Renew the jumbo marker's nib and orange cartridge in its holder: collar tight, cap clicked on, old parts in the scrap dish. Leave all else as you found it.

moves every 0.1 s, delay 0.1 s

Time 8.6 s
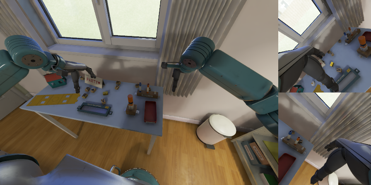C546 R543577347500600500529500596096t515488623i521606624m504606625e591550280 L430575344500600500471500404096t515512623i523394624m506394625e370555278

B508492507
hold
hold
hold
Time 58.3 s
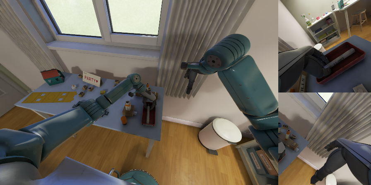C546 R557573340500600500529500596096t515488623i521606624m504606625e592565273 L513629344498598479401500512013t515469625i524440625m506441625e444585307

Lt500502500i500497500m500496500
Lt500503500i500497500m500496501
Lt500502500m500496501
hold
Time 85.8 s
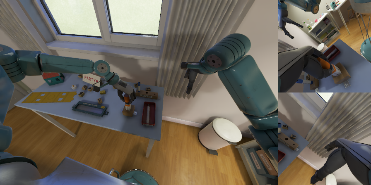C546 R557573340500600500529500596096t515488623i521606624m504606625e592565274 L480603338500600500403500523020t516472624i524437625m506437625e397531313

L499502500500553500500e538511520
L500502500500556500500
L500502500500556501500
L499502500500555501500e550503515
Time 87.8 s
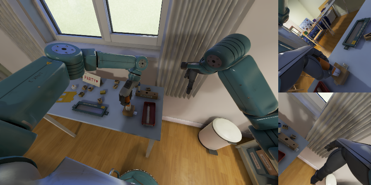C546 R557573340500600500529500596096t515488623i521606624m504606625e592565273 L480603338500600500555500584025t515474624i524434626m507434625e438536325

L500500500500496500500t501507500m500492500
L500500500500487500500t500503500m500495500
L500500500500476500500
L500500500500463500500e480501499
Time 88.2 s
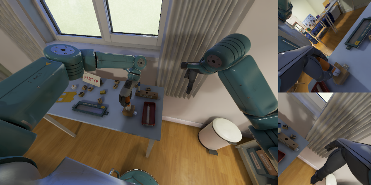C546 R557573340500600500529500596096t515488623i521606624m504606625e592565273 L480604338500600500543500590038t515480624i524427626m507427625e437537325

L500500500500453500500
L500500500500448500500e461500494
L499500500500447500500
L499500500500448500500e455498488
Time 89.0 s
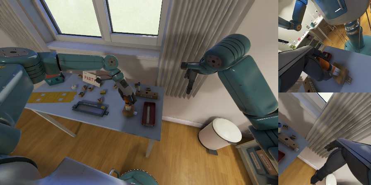C546 R557573340500600500529500596096t515488623i521606624m504606625e592565273 L480604338499600501415499553037t515479624i524427626m507427625e406536318

L500500500500453500500e475484484
L500499500500459500500
L501499499500465499500
L500500499499469499500e494490494
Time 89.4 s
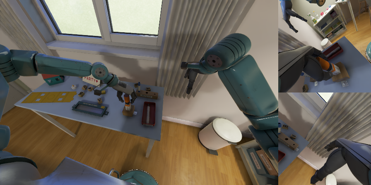C546 R557572340500600500529500596096t515488623i521606624m504606625e592565273 L480603338499600501400499492037t515479624i524427626m507427625e396529312

L500500499499469499500e493504495
L500501499499467500500e492520496
L501500501500465500500e494528498
L500499502501461500500
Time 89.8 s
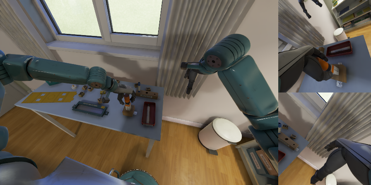C546 R557573340500600500529500596096t515488623i521606624m504606625e592565273 L480604337499600499414499448037t515479624i524427626m507427625e393531310

L500499502501454500500
L501499501501449500500
L501500501500447500500
L501500501500451500500e541508522
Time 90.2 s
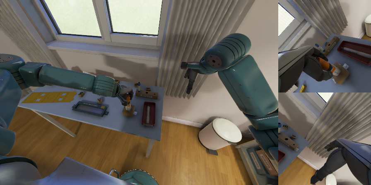C546 R557573340500600500529500596096t515488623i521606624m504606625e592565273 L480603337500600500466500406037t515479624i524427626m507427625e397538313

L500500500501460500500e538502518
L500500500501472501500
L500501500500486501500
hold
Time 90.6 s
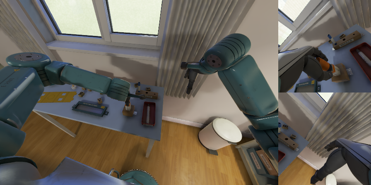C546 R557573340500600500529500596096t515488623i521606624m504606625e592565273 L480603338500600500517500402037t515479624i524427626m507427625e413541321

L500500500500499500500
L500500500
hold
Lt500496500i500506500m500504500
L500501499499502500500t500490500i500511500m500510500
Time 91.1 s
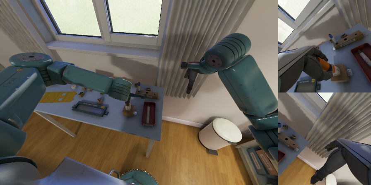C546 R557572340500600500529500596096t515488623i521606624m504606625e592565273 L480603338500600500518500402037t515479624i524427626m507427625e413541321

Lt500497500i499502500m500501500e499495500
L500500500500502500500i499502499m500501500
L500500500500502500500t500498499i499504499m500502499
L500500500500502500500t501489497i499509498m500507498
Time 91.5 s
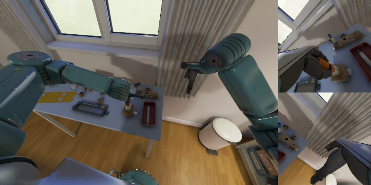C546 R557573340500600500529500596096t515488623i521606624m504606625e592565273 L480604337500600500516500401027t515475624i523433625m507432625e413540321

L500500500500506500500t501483496i499511498m499509497
L500500500500517500500
L499500500500530500500
L499501500500543500500t501483495i499510497m500508497
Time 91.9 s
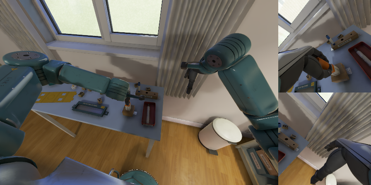C546 R557573340500600500529500596096t515488623i521606624m504606625e592565273 L480604337500600500504500400021t516472624i524436626m506435624e410539320

L499501500500552500500e460490477
L499501500500555500500
L499501500499552499500e478485484
L499501500499543499500
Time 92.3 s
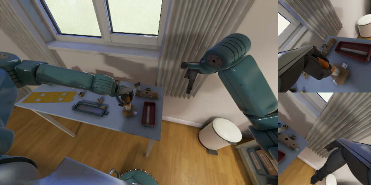C546 R557573340500600500529500596096t515488623i521606624m504606625e592565273 L480604337499600500439499421021t516472624i525437625m506435624e395536312

L499501501500535499500
L499501501500532500500
L499501501500532500500
L500501501500532500500e504513504
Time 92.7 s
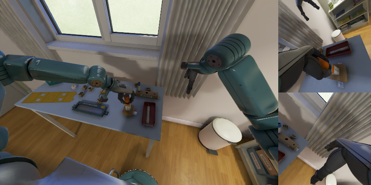C546 R557573340500600500529500596096t515488623i521606624m504606625e592565273 L480604337500600500406499466021t515472624i525437625m506435624e393531310

L500501501500533500500e505524505
L500501501500537500500e511528508
L500501501500545500500
L500501501500552500500
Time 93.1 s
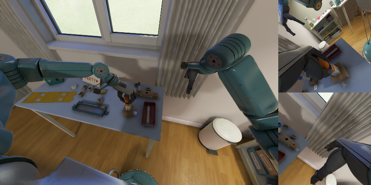C546 R557573340500600500529500596096t515488623i521606624m504606625e592565274 L480604337499600500401499515021t516472624i525437625m506435624e396539312

L500501501500556500500
L501501500500557500500e548505521
L501501500500557500500
L501501500500553501500e549497515
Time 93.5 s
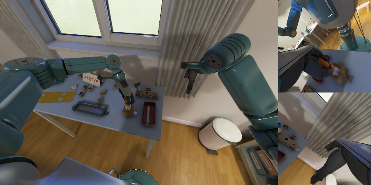C546 R557573340500600500529500596096t515488623i521606624m504606625e592565273 L480604338501600500440500580021t516472624i525437625m506435624e411544320

L501501500500543501500
L500501500500530501500
L500501500500516501500
hold
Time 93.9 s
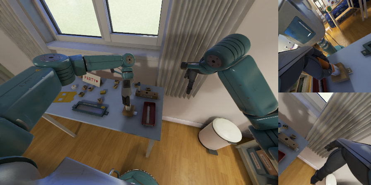C546 R557573340500600500529500596096t515488623i521606624m504606625e592565273 L480604338501600500498500600020t516472624i525437625m506435624e426543324

hold
hold
L500500500500499500500t500490498i498506498m500504499
L501500500500498500500t500499500i500501500m500501500
L501500500500498500500t500501500i500499500m500499500
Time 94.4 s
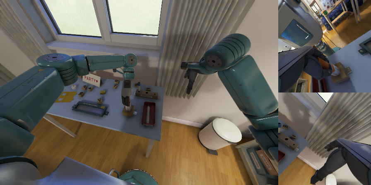C546 R557573340500600500529500596096t515488623i521606624m504606625e592565273 L480604338500600500502500600021t516472624i524437625m506435625e428543324

L501500500500498500500t500501500i500499500m500498500
L500500500500498500500t500501500i500498500m500498500
L500500500500498500500t500502500i500498500m500497500e499496500
L500500500500498500500t500506500i500492500m500495500
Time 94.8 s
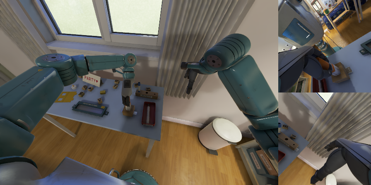C546 R557573340500600500529500596096t515488623i521606624m504606625e592565273 L480604338500600500499500600025t516474624i525435626m506433625e427543324

L500500500500496500500
L500500500500487500500t500503500i499495500m500497500
L500500500500475500500
L500500500500460500500
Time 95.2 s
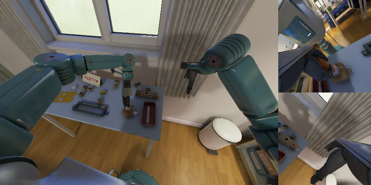C546 R557573340500600500529500596096t515488623i521606624m504606625e592565273 L480604337500600500490500600036t516479624i524427626m506428625e425542324

L499500500500450500500e457498488
L499500500500446500500
L500500500500445500500t499500500
L500500500500444500500e459491479
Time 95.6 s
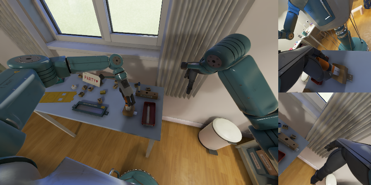C546 R557573340500600500529500596096t515488623i521606624m504606625e592565273 L480604338499600500431499572037t516479624i524427626m506428625e409542319

L500500500500446499500e465483480
L500499500500453499500
L500499500500461499500
L500499500500465500500
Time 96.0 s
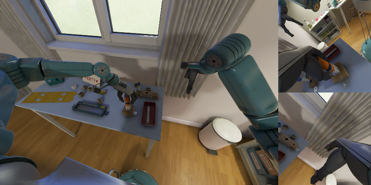C546 R557573340500600500529500596096t515488623i521606624m504606625e592565273 L480604338499600500400499504037t515480624i524427626m506428625e395537311

L500500499500465500500
L500500499500464500500e495507496
L500500500500464499500
L500500501500460500500
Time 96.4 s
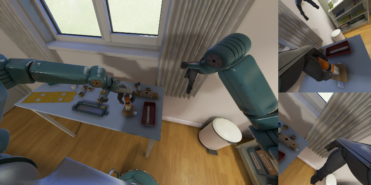C546 R557572340500600500529500596096t515488623i521606624m504606625e592565273 L480604337499600500411499455037t515480624i524427626m506428625e391536309

L501500501500454500500
L501500501501449500500e526511518
L501500501501446500500
L501499501501450500500e542507523
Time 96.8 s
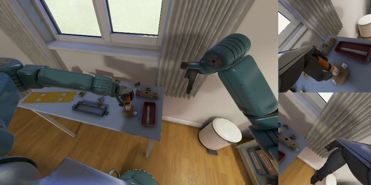C546 R557573340500600500529500596096t515488623i521606624m504606625e592565273 L480604337500600499456499410037t515480624i524427626m506428625e397541313

L500500501500459500500
L500500501500473501500
L500500500500487501500
L500500499
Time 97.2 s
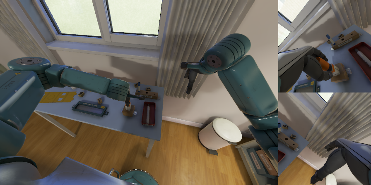C546 R557573340500600500529500596096t515488623i521606624m504606625e592565273 L480604338500600500514500401037t515480624i524427626m506428625e411544320

hold
hold
hold
L500500501500501500500t500497500i500504499m500502500
L499500501500502500500t500492500i500509499m500508500
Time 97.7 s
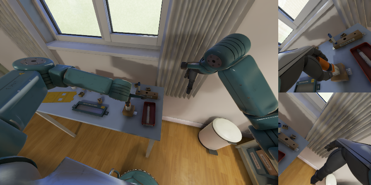C546 R557573340500600500529500596096t515488623i521606624m504606625e592565273 L480604337500600500517500401037t515479624i524427626m506428625e412544320

L499500501500502500500t500499500i500501500m500500501
L500500500500502500500t501493499i500503500m500502500
L500500500500502500500t500497500i500503500m500504500
L500500500500504500500i500504500
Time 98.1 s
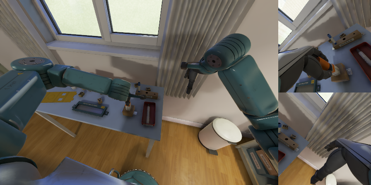C546 R557573340500600500529500596096t515488623i521606624m504606625e592565273 L480604338500600500514500401029t515475624i524432625m506431625e412544320

L500500500500513500500t500502500i500504500m500505500
L500501500500526500500t500494499i500501500m500501499
L500501500500540500500t501486497i499504499m500504498e464491483
L500501499500550500500t502479494i499507498m500507497
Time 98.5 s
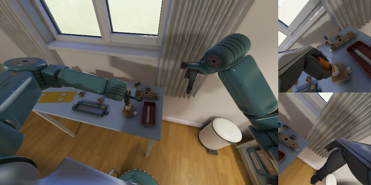C546 R557573340500600500529500596096t515488623i521606624m504606625e592565273 L480604338500600500487500401023t515474624i524435625m506435625e402542316

L500500500499553499500t502481494i499508497
L499501500499553499500t501481494i499510497m499509497e476485483
L500501500500546499500
L500500500500539499500t501482495
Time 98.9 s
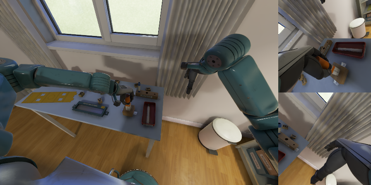C546 R557573340500600500529500596096t515488623i521606624m504606625e592565273 L480605338499600499428499430021t515471624i524435625m506435625e393538310

L500500500500536500500
L500500501500535500500
L500500501500535500500
L500501500500535500500
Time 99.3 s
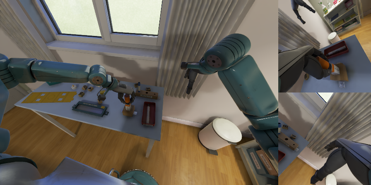C546 R557573340500600500529500596096t515488623i521606624m504606625e592565273 L480605338500600500401500483020t515471624i525435625m505436625e393535310

L500501500500539500500
L500501499500548500500
L500501499500554500500
L500501499500556500500
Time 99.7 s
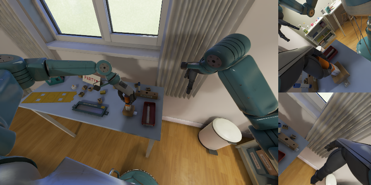C546 R557573340500600500529500596096t515488623i521606624m504606625e592565273 L480605338500600500410500544020t515471624i525435625m505436625e403541317

L500501499500556500500e547505520
L500501500500556500500
L500501500500550500500
L500501499500541500500e534498507
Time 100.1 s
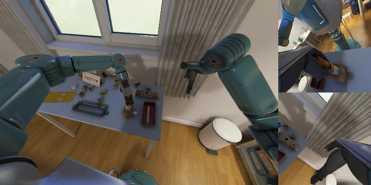C546 R557573340500600500529500596096t515488623i521606624m504606625e592565273 L480605338501600500461501592020t515471624i524435625m505436625e418543322

L499501499501527501500
L499501500501512501500
hold
hold
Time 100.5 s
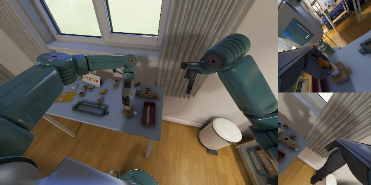C546 R557573340500600500529500596096t515488623i521606624m504606625e592565273 L480605338500600499501501600020t514471624i524436625m505436625e428542324

L499500500t502486496i498507498m501506498
L500500500500499500500t501495499i499503499m500502499
L500500500500498500500t500501500i500499500m500499500
L500499500501498500500t500501500
L500499500501498500500t500501500i500498500m500498500
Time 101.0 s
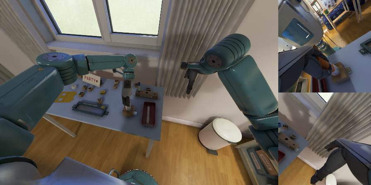C546 R557573340500600500529500596096t515488623i521606624m504606625e592565273 L480605338500600499500501600023t514473624i524435625m506435625e428542324

L500500500500498500500t500502500i500498500m500498500
L500500500500498500500t500505500i500494500m500495500
L500500500500496500500t501506500m500494500
L500500500500487500500t501504500
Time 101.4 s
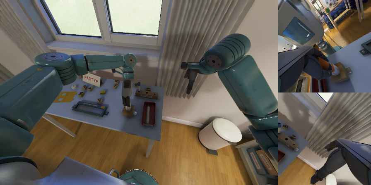C546 R557573340500600500529500596096t515488623i521606624m504606625e592565273 L480605338500600500497500600029t514475624i524431625m506432625e427542324

L500500500500475500500m501498500
L499500500500461500500e467499492
L499500500500451500500
L500500500500447500500
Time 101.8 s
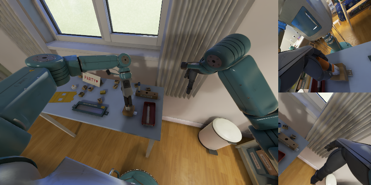C546 R557573340500600500529500596096t515488623i521606624m504606625e592565273 L480605338500600500463499593036t515479624i524428625m506427625e419543322

L500500500500446499500e455495481
L500500500500446499500
L500500500500447499500e465486480
L500499500500454499500
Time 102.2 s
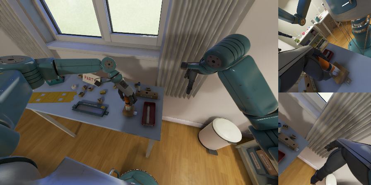C546 R557573340500600500529500596096t515488623i521606624m504606625e592565273 L480605338499600500408499540037t515479624i524428625m507427625e401540315

L500499499500462499500e484484489
L500500499499465500500
L500500499499466500500e492499494
L500500499500466500500e492514494
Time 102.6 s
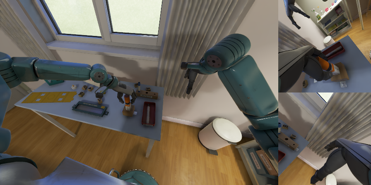C546 R557573340500600500529500596096t515488623i521606624m504606625e592565273 L480605338499600500402499481037t515479624i524428625m507427625e393534310

L500500500500465500500e496523496
L500500501500459500500e502525500
L500500501501453500500
L501499502501448499500
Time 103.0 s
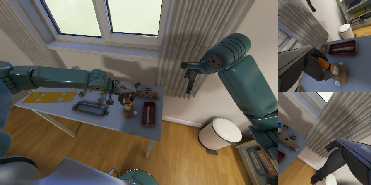C546 R557573340500600500529500596096t515488623i521606624m504606625e592565273 L480605337499600499431498428037t515479624i524428625m507427625e393544310

L501499502501446499500
L501500501501452500500e539511522
L501500500500462501500e537503519
L500500500500475501500
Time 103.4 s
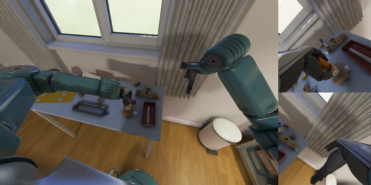C546 R557573340500600500529500596096t515488623i521606624m504606625e592565273 L480605338501600500488500401037t515479624i524428625m507427625e403548316

hold
hold
Lt500499500m500501500
Lt500493500i500506500m500506500
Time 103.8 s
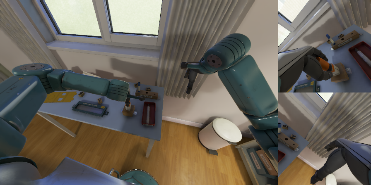C546 R557573340500600500529500596096t515488623i521606624m504606625e592565273 L480605338500600500510500401037t515479624i524428625m507427625e410549319

L500500500500501500500t500492500i500508500m500508500
L500500500500502500500t500494499i499503500m500502499
L499500501500502500500t501488497i499505499m500505498
L499500501500502500500t502482495i499507498m499507497
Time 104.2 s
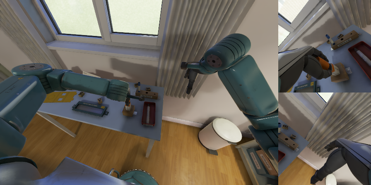C546 R557573340500600500529500596096t515488623i521606624m504606625e592565273 L480605337500600500508500400025t515473624i524433625m507433625e409548319

L500499501500504500500t502482495i499508498
L500499501500514500500t501482495i499509498m499508498
L500500501500525500500t501482495e478491490
L500500501500539500500
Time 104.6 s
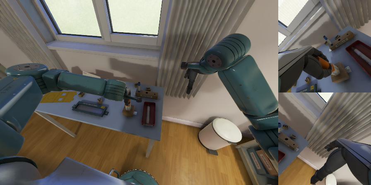C546 R557573340500600500529500596096t515488623i521606624m504606625e592565273 L480605338500600500494500400021t515471624i524435625m506435624e407548317

L500500500500549500500t501481494
L500501500500552500500
L500501500500550499500e479483486
L500501500499545499500
